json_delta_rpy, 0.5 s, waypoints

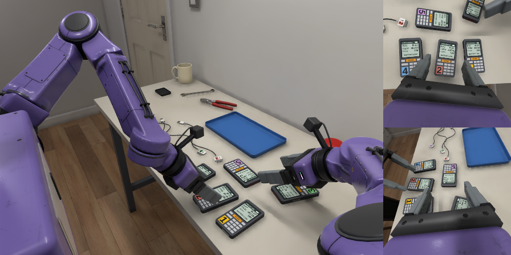R 591 -32 872, -9 81 -57, 99 11 0, 80. L 440 50 835, 61 -10 -79, -17 -99 0, 76. Camera 154 -362 1299, 45 74 -50, 84 -54 -4

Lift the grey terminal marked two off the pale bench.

{"right": {"position": {"x": -0.2, "y": 0.7, "z": 0.3}}, "left": {"position": {"x": 1.2, "y": 0.2, "z": -34.5}, "rotation": {"roll": 0.1, "pitch": 0.0, "yaw": 2.1}}}
